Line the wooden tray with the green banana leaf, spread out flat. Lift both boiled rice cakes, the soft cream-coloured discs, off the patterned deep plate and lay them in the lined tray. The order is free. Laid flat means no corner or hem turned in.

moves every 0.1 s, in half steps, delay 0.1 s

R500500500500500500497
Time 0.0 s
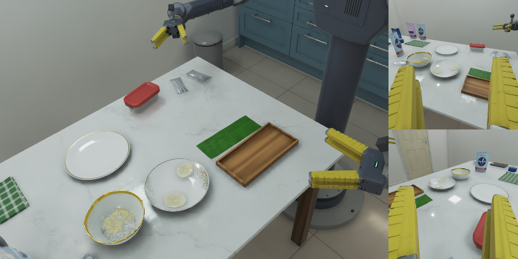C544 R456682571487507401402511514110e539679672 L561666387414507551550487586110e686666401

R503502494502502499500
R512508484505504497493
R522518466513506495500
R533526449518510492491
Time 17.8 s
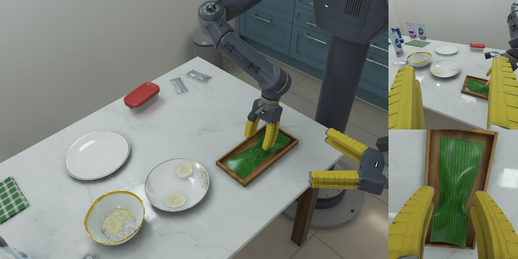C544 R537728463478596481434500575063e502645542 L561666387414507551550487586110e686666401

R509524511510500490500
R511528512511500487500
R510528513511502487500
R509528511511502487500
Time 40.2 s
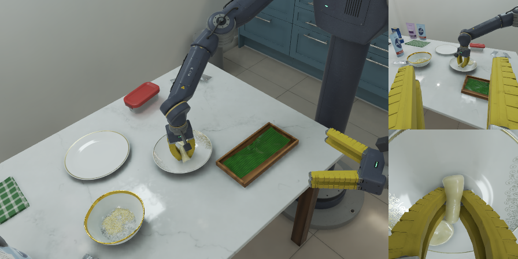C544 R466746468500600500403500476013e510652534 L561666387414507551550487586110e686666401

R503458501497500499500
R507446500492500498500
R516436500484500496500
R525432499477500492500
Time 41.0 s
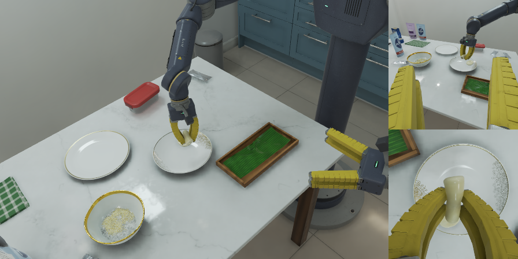C544 R472724468505597478403499476013e493636556 L561666388414507551550487586110e686666401

R505490497
R500500500
hold
hold
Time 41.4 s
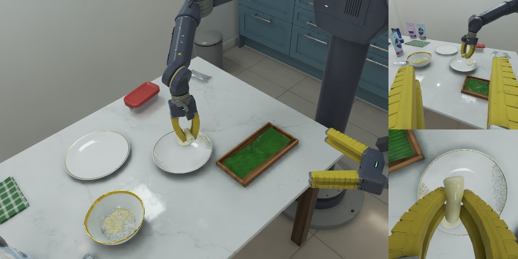C544 R473722468506597475403500476013e492635561 L561666387414507551550487586110e686666401

hold
R514500501
R532500503
R556500505497498499500
R576500504
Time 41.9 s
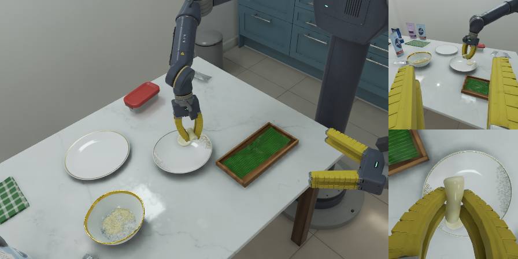C544 R477722468506597475403500476013e491635561 L561666387414507551550487586110e686666401

R594500506496500498500
R605500506496500498500
R609500509496500498500
R611500508496500498500
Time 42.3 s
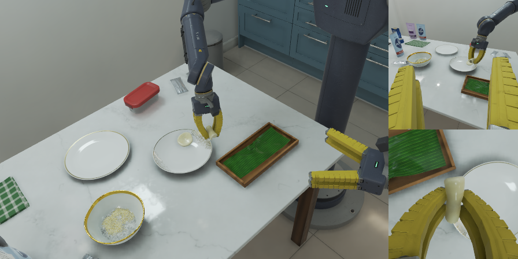C544 R497723470507596472403500476013e490633566 L561666387414507551550487586110e686666401

R609500509496500498500
R609502509496500498500
R608502507496498498500
R608504507496498498500
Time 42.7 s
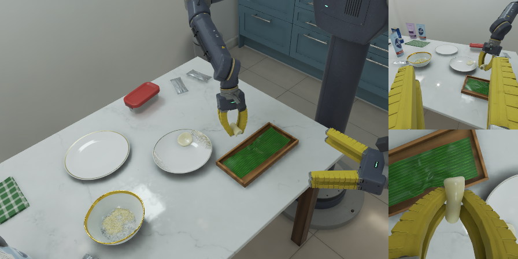C544 R519723471508595469403500476013e490633566 L561666387414507551550487586110e686666401

R598510506
R587520507497500499500
R567538508
R551552508
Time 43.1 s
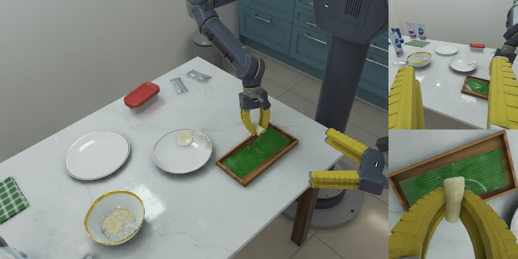C544 R538725472508594467403500475013e492637561 L561666387414507551550487586110e686666401

R536556507499500498500e514542488
R527552507
R522546506
R518538503
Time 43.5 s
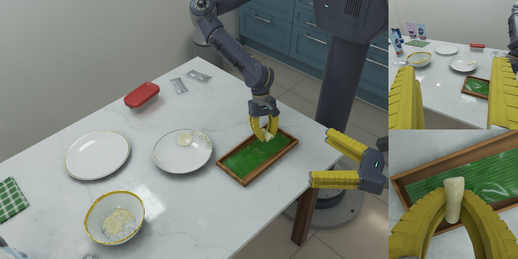C544 R545737474509594467403500475013e494646559 L561666387414507551550487586110e686666401

R513524502
R506516503500500500540
R504508502500500500540
R501502502500500500540
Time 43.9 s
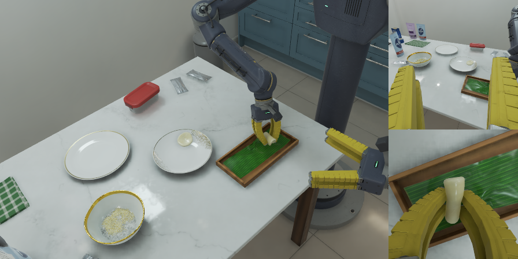C544 R548742474509594467403500475013e496651558 L561666387414507551550487586110e686666401

R500498500500500500540
R500500500500500500537
hold
R500500500
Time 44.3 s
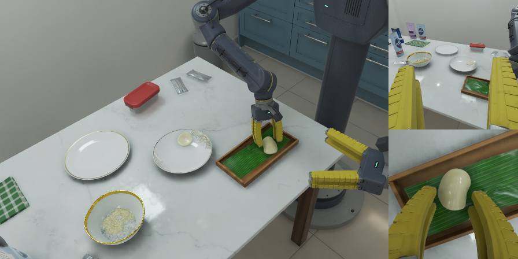C544 R548742475509594467403500475063e496651558 L561666387414507551550487586110e686666401

hold
hold
R500498500
R500496500
R500494500
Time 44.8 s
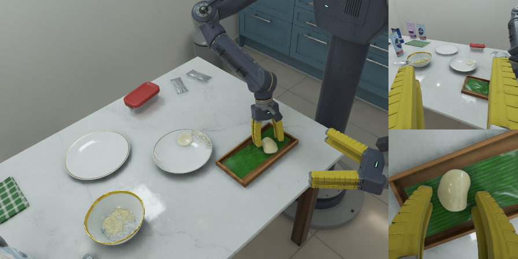C544 R548741474509594467403500475067e496651558 L561666387414507551550487586110e686666401

R500494500
R500494500
R500490500
R500482500
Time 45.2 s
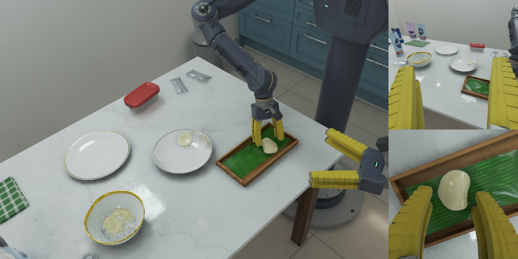C544 R548740475509594467403500475067e496650558 L561666387414507551550487586110e686666401

R500472500
R500456500
R500448500
R500462500
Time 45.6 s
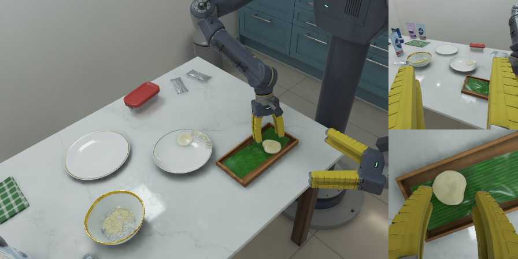C544 R548734475509594467403500475067e495647558 L561666387414507551550487586110e686666401

hold
hold
hold
R487498501500502500503
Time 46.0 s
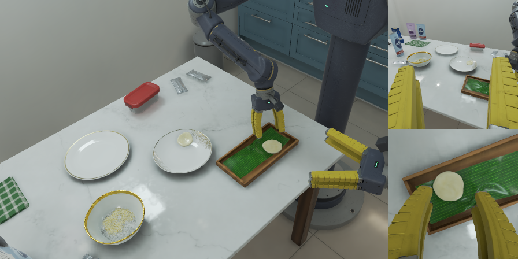C544 R548730475509594467403500475067e494643558 L561666387414507551550487586110e686666401

R471494503500504500507
R448486507498506501500e486478529
R430482510498508501500
R408480512497512499500
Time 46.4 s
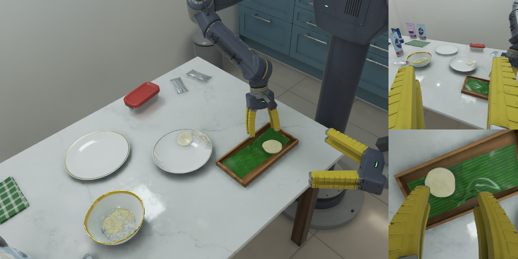C544 R541728475507594466402500478075e492642561 L561666387414507551550487586110e686666401

R395484514497514499500
R386490515497514499500
R386496515497514499500
R386502515497514499500
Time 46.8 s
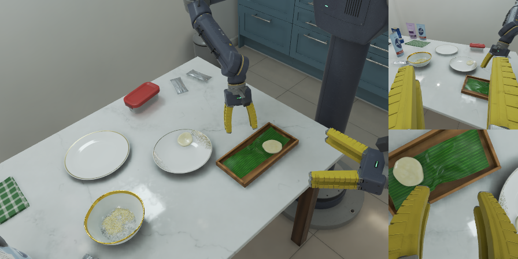C544 R519725478505593464401500487075e488638573 L561666387414507551550487586110e686666401

R384506516498514501500
R386508515497514502500e494496534
R386506515497514502500
R386506515496514500500
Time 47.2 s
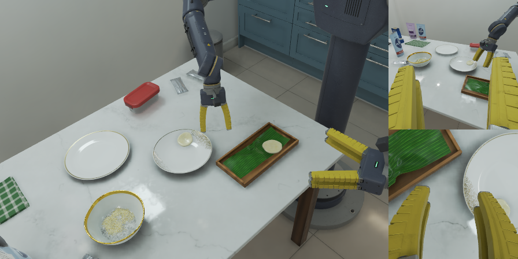C544 R496726482501592462400500497075e487637582 L561666387414507551550487586110e686666401

R386506515497514499500
R398508515498514501500
R414506510498512501500
R438504508498508501500
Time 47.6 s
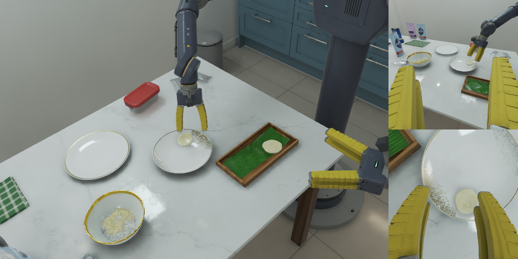C544 R474728485498592460400501507075e487638586 L561666387414507551550487586110e686666401

R457502506498506501500
R480502502
R493500500
hold
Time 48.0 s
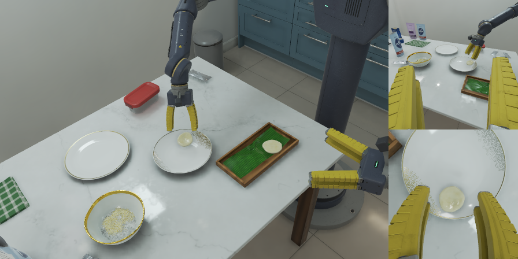C544 R466728486496591459401501510075e487640587 L561666387414507551550487586110e686666401

hold
R501504502507500500500
R501508502516500500500
R501512502527500498500
R499514503535500496500
